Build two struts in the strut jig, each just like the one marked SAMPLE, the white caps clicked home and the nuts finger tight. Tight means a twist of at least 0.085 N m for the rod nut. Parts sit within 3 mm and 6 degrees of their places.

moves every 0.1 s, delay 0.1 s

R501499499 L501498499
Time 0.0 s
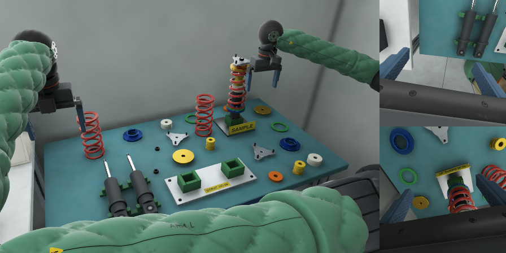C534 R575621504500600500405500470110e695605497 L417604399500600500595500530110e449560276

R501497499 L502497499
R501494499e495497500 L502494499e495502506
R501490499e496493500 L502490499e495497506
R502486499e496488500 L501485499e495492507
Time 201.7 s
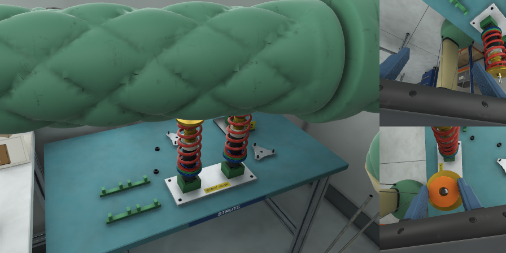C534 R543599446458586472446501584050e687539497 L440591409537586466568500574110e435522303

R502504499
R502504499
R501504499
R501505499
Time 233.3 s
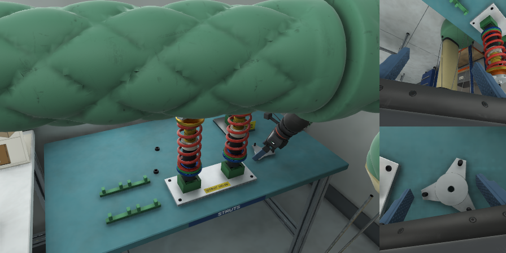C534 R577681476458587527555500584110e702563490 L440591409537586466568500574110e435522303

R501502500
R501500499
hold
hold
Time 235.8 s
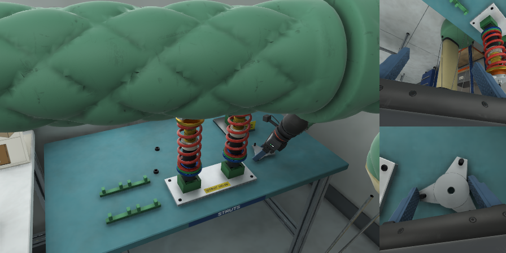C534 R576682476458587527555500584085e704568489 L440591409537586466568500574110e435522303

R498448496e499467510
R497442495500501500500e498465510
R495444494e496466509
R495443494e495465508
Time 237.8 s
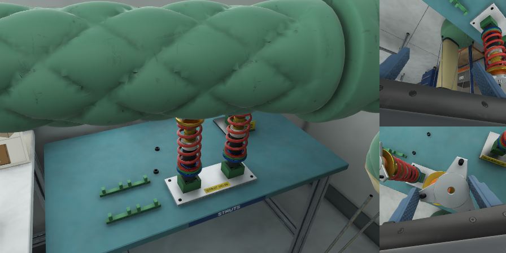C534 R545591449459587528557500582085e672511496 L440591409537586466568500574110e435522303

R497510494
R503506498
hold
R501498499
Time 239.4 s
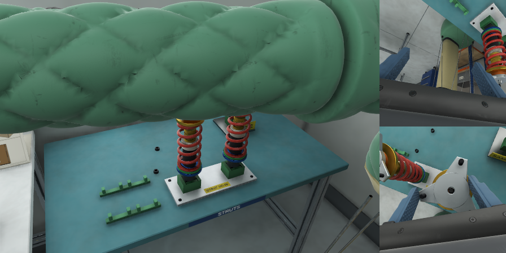C534 R541600445459587528557500582085e665518496 L440591409537586466568500574110e435522303

R502503499
R502503500
R501503500
R501503499e494501499
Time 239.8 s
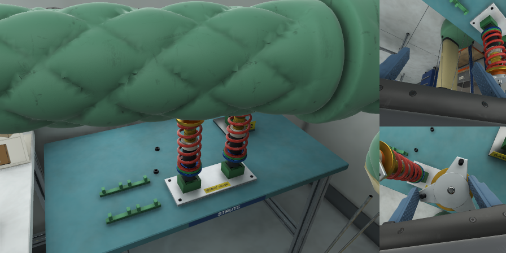C534 R541602446459587528557500582085e665520496 L440591409537586466568500574110e435522303

R501504499e494501499
R502502499e496505499
Re498504500
R501498500
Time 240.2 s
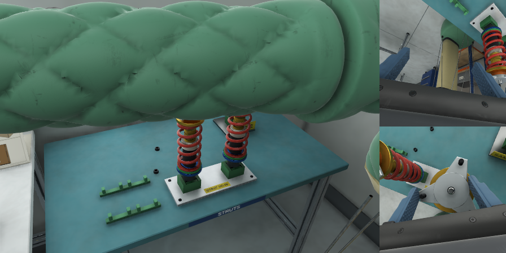C534 R541604445459587528557500582085e665520496 L440591409537586466568500574110e435522303

R501498500
hold
hold
hold
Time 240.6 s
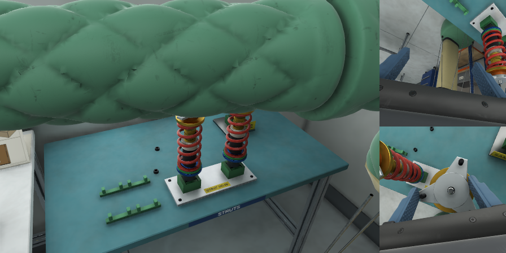C534 R541604446459587528557500582085e665520496 L440591409537586466568500574110e435521303

hold
R502499499500500500525
hold
hold
R501498499
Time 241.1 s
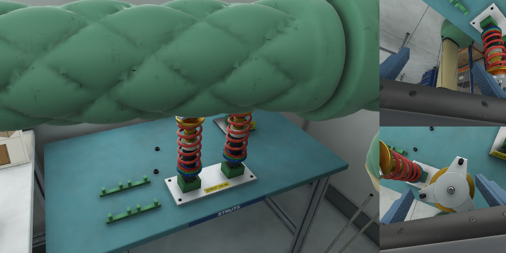C534 R541604446459587528557500582110e665520496 L440591409537586466568500574110e435521303

hold
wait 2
R511495493 L506507505501496502460
R522491486 L511517511503492503460
R535486481e516493502 L516528517504488505460
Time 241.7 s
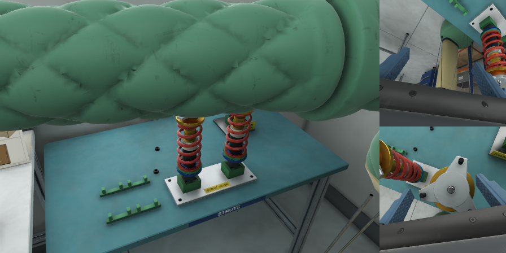C534 R542603445459587528557500582110e666520496 L440592410537587467566500575109e435521304

R544483483e526489503 L519536521505485507460
R547485501e541488503 L521540523505483508470
R546489521e555490502 L521541524505482508500
R543492536e561490499 L521541525504482508500
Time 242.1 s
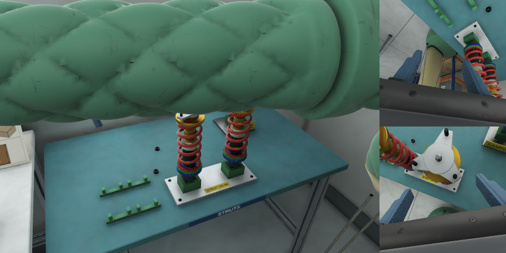C534 R558597440459586528557500582110e678515497 L447607418535592479550501587070e435522307

R540492542e562489496 L520540525504482509500
R538494542e559491493 L520541524503483509500
R538494543e559492490 L519542523503482509500
R538493543e558491488 L519541523503482509500
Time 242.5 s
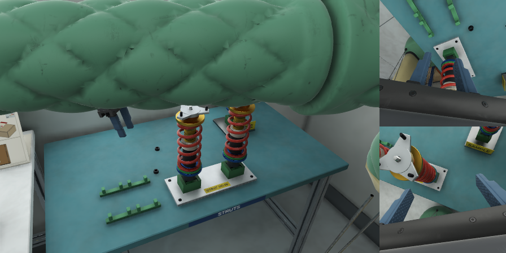C534 R575595456459587528557501582110e705511496 L455624429527596491527501596040e434523316

R537494541e553493486 L519540522502482509500
R537493541e550493484 L519539522501483510500
R537494541e547494483 L519541522500483510500
R530494534 L519539523500483509500
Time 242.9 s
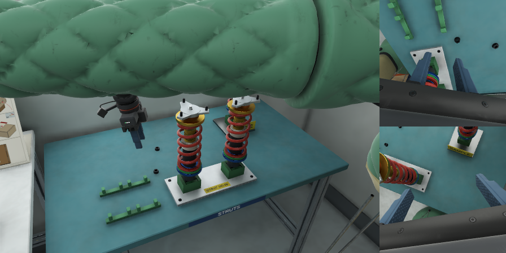C534 R592592476459587528557501582110e735506487 L464644440514599499498501600040e434526335

R522496523 L518540521500483509500
R511497512 L515540517500485508500e508523548
R504498503 L512538512499489506500e508525538
L507533506500494503500
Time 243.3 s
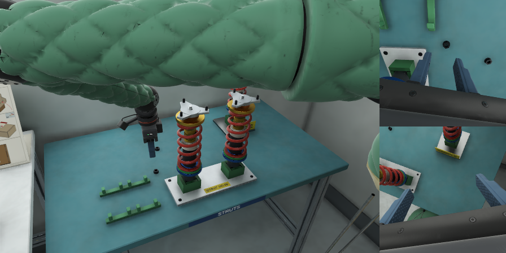C534 R600591485459587528557501582110e742506484 L470659447503600500478501597040e436530349

L504524502
L501513499500499501500
R502498499 L502503499
hold
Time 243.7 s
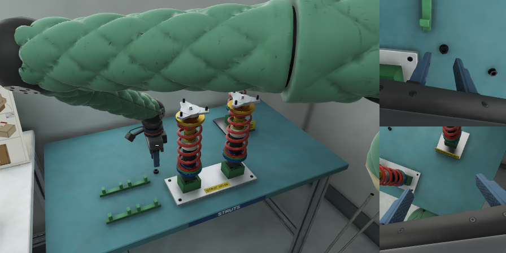C534 R600591484459587528557500582110e742506484 L472671449500600499472501596040e438537356

hold
hold
hold
L500498500
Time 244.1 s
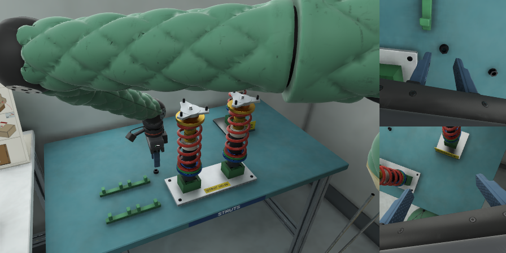C534 R600591485459587528557500582110e742506484 L472671449500600499472501596040e438537356

R501499499 L500498500
hold
R501499499
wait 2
L501503499501504500500
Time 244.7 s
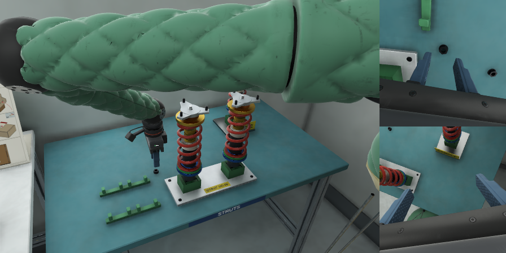C534 R599591485459587528557500582110e742506484 L472671449500600499472501596040e438537356

L501510500501508500500
L501521500500510500500
L501527500500509500500e507513522
L502524499500506500500
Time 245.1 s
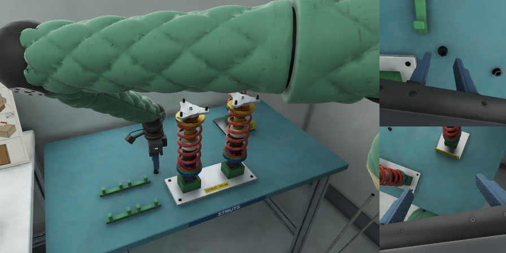C534 R599591485459587528557500582110e742506484 L472676450500600500481500598040e438539358

L501512500
L501504499
hold
hold
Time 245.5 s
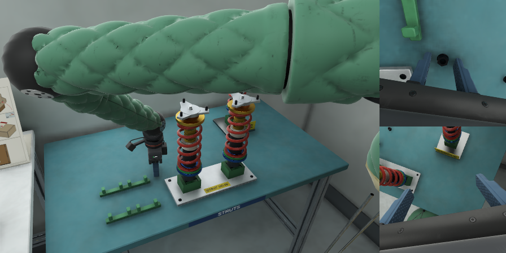C534 R599591485459587528557500582110e742506484 L472684450501600500486500599040e440542362

hold
hold
hold
L502499500
hold
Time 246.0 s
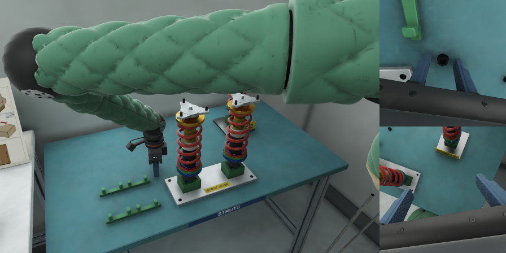C534 R599591485459587528557500582110e742506484 L472683450501600500486500599040e440542362

hold
hold
L501498499500500500460
hold
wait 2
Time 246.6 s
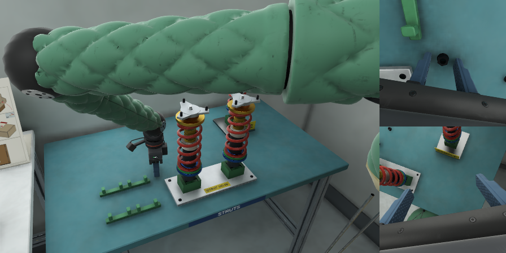C534 R599591485459587528557500582110e742506484 L472684450501600500486500599027e440542362

hold
hold
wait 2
L501486499
L501473499
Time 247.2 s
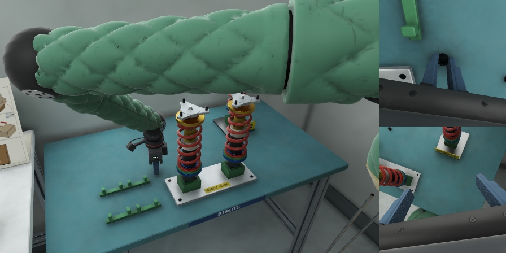C534 R599591485459587528557500582110e742506484 L472684450501600500486500599016e440542362

L501458500500499501500e496484492
L501448500e495478489
L502442500500498500500e495478486
L501442499e495480483
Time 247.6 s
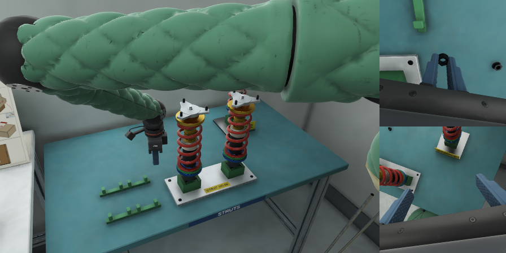C534 R599591485459587528557500582110e742506484 L472669450500600500485500599016e437535356

L501442499499498499500e496482484
L501444499499498500500e497484486
L501443500499498500500e498485489
L501444500500498500500e497486489
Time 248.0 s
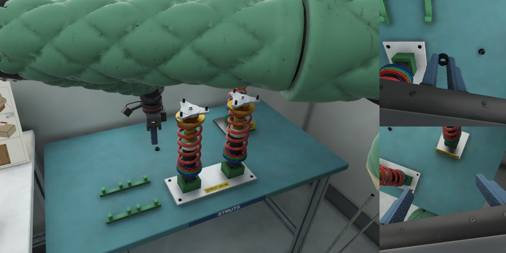C534 R599591485459587528557500582110e742506484 L472645450500600500482500598016e435526346

L502444499500498500500e499487489
L503443498500498500500e500486492
L505442497499498500500e499486491
L509443495499497500500e500489493
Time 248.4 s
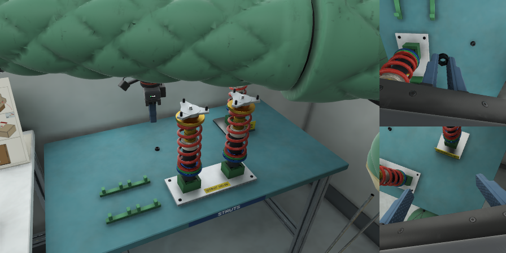C534 R599591485459587528557500582110e742506484 L472622450500600500479500598016e434520337

L515447491499497500500e500490494
L521451487500497500500e500491492
L529456482
L536464477500498500500
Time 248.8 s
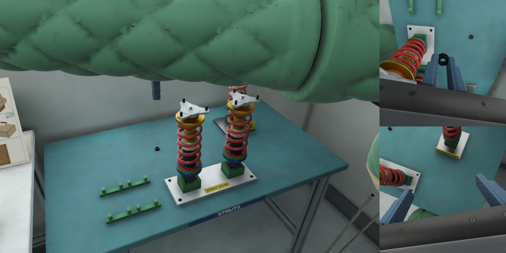C534 R599591485459587528557500582110e742506484 L477600446500600500475500597016e434516330

L542474473499497500500
L544483472499497499500
L543495473499498499500
L536504477e500499506
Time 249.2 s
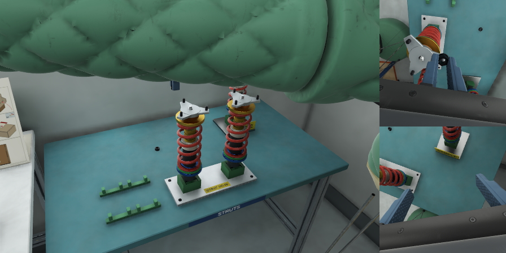C534 R599591485459587528557500582110e742506484 L494588436500600500472500596016e434515326

R501499499 L523509485500499500500e500498508
L509509494
L502506499
hold
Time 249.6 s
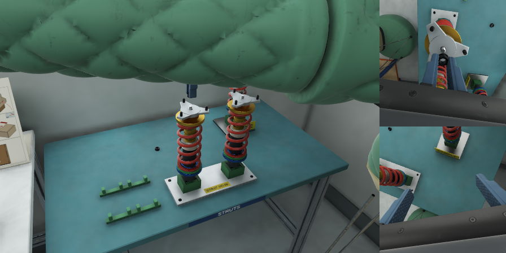C534 R599591485459587528557500582110e742506484 L503591430500600500470500596016e434515326

hold
hold
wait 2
L502500499
L501502499
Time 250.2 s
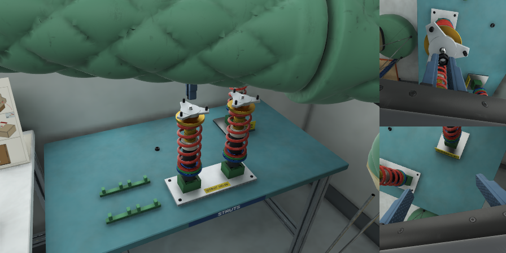C534 R599591485459587528557500582110e742506484 L503592430501600500470500596016e434515326

L501503499
L501504499
L502504499
L502504499
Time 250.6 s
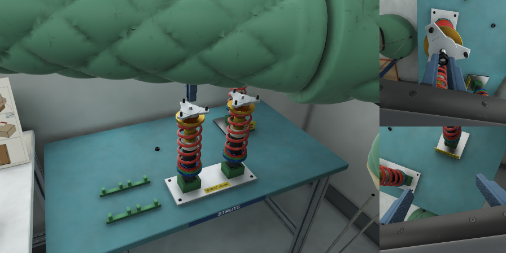C534 R599591485459587528557500582110e742506484 L503594429501600500470501596016e434516326

L502504500
L502504500
L501504499
L501503499
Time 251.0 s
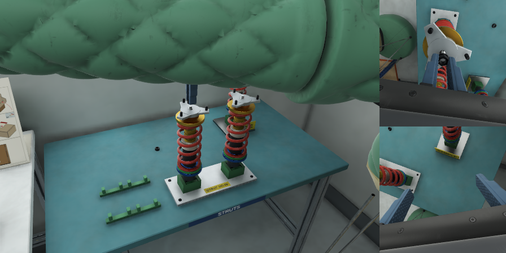C534 R599591485459587528557500582110e742506484 L503597430501600500470500596016e434516327

L501503499
L502503499
L502502499
L501502499
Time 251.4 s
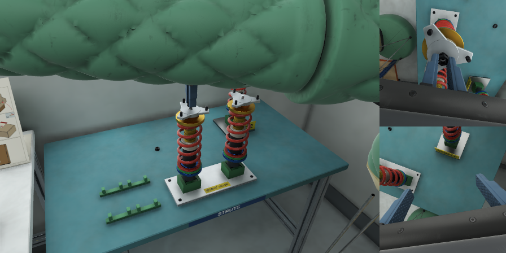C534 R599591485459587528557500582110e742506484 L503599430501600500470501596016e434517327

L501502499
L501502499
L501498499
hold
hold
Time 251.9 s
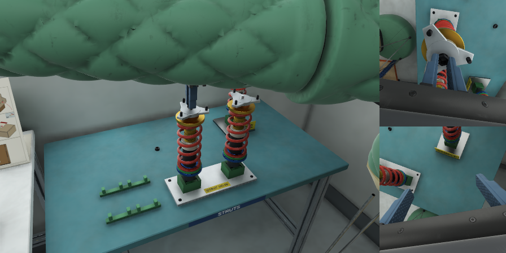C534 R599591485459587528557500582110e742506484 L503600430501600500470500596016e434517327

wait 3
L502498499
L502498499500502500500
L502498499500514500500
L502498499500527500500
L502498499500540500500
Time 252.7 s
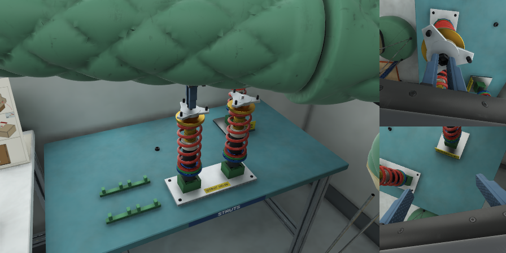C534 R599591485459587528557500582110e742506484 L503600430501600500478500597016e434517327

L502498499500549500500e500498507
L501498500501553500500
L501498500501553500500e500497506
L501498500500553500500
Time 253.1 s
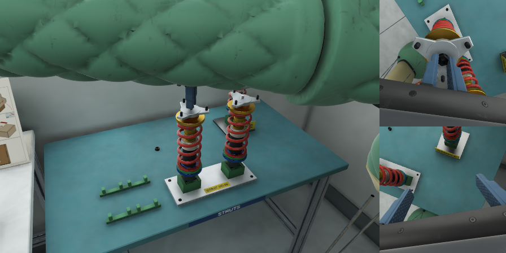C534 R599591484459587528557500582110e742506484 L503600429500600500541500591016e434517327

L502498500500553500500
L502498499501554499500e501497506
L502498499501552499500
L502498500501553500500
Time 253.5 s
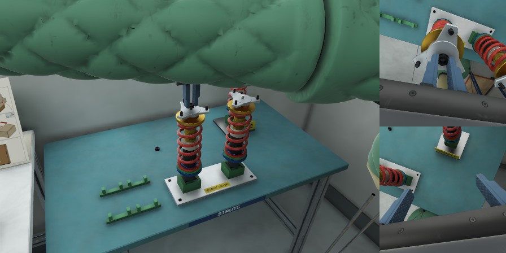C534 R599591485459587528557500582110e742506484 L503600429501600500596500528016e434516327

L502498500500553500500
L501498500500552500500e500497507
L501499499501553499500
L502499499501553499500
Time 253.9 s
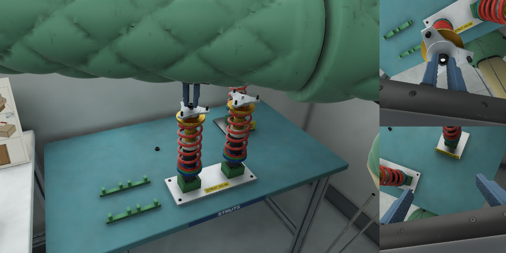C534 R599591485459587528557500582110e742506484 L503600430500600499589500454016e434516328

L502498499501553500500
L502498500500553500500e500496509
L502499500500553500500
L502499499501552500500
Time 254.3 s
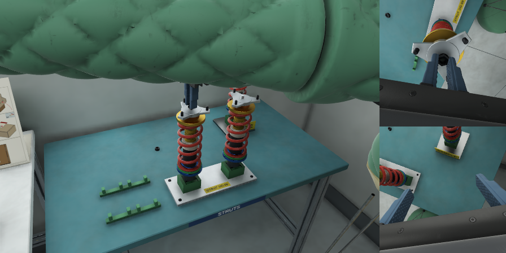C534 R599591485459587528557500582110e742506484 L503600430501600499540499409016e434516328

L502499499501552500500e500498505
L501499499501553499500
L501499499500552499500
L502499499501553500500e500497506
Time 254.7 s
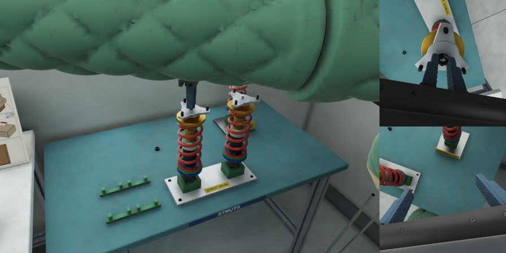C534 R599591485459587528557500582110e742506484 L503600430500600500467500406016e434515328

L502498499501553500500
L502498499501554500500
L502499499500553500500
L502498499500552500500e500497507
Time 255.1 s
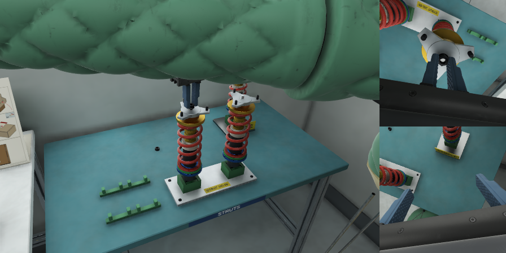C534 R599591485459587528557500582110e742506484 L503600430500600500411500455016e434515328

L502498499500552499500
L502498499500546499500
L502498499500537500500
L502498499501522500500
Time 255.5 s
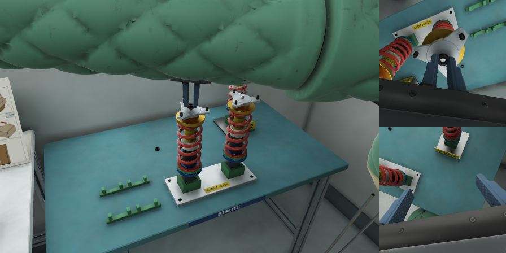C534 R599591485459587528557500582110e742506484 L503600430500600499403500525016e434515328

hold
hold
hold
L502498499500500499515
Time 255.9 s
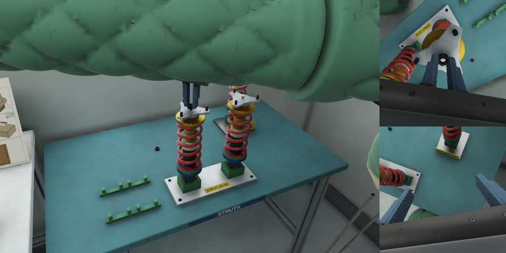C534 R599591484459587528557500582110e742506484 L503600429500600500410500543016e434515328

L502498499500500499512
hold
hold
L501499500500497500500e500494508
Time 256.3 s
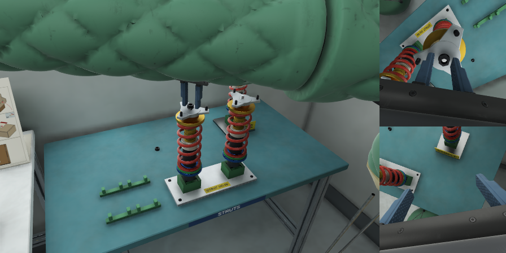C534 R599591485459587528557500582110e742506484 L504600429501600500410501543028e434515328

L500499500500486501500e500496508
L501498500500472501500
L501499499499458500500
L501498499500450500500e500498506
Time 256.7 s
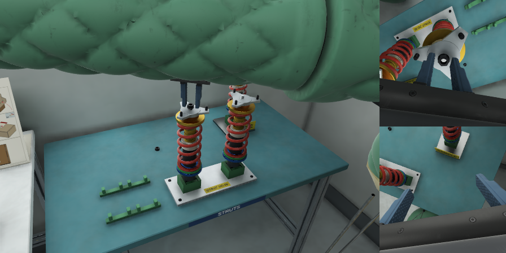C534 R599591485459587528557500582110e742506484 L503600430501600500401501517028e434515328

L501499499500447500500
L502498499500445500500
L502499499499445500500
L502498499499446501500e500497509
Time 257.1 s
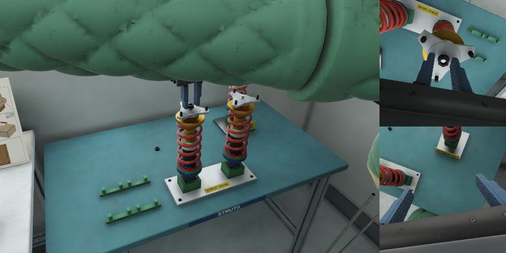C534 R599591484459587528557500582110e742506484 L503600430501600500418501443028e434515328

L501498499500445501500
L501498499500446500500
L501499499500445500500
L501498499499446500500e500499507
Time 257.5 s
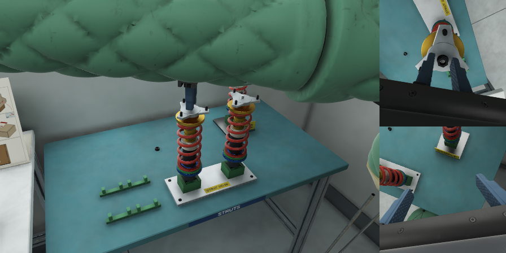C534 R599591485459587528557500582110e742506484 L503600429501600500482500402028e434516327

L502498499499445500500
L502498500500447500500
L502499500500446501500e500500508
L501499499500446501500
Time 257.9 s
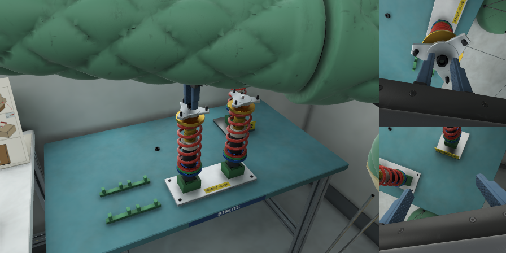C534 R599591485459587528557500582110e742506484 L503600430501600500557500418028e434516327

L501498499499445500500e500498507
L501499499499446500500
L501498500500445500500
L502499499500446500500e500498506
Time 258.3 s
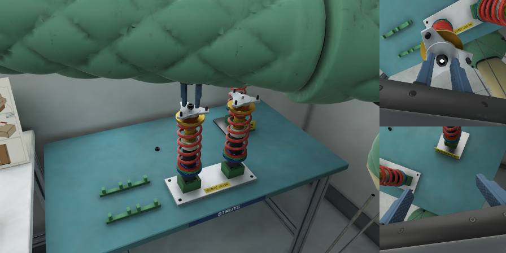C534 R599591485459587528557500582110e742506484 L503600430501600499598499483028e434516328

L502498499500446500500
L502497499500446500500
L501499499500446500500
L501498499500445500500e501499507
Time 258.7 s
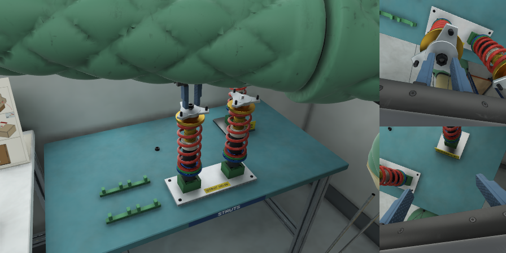C534 R599591485459587528557500582110e742506484 L503600429501600500582499557028e434517327

L501499499499445500500
L501498499499447500500
L501498499500454501500
L502498499500463501500e500500507
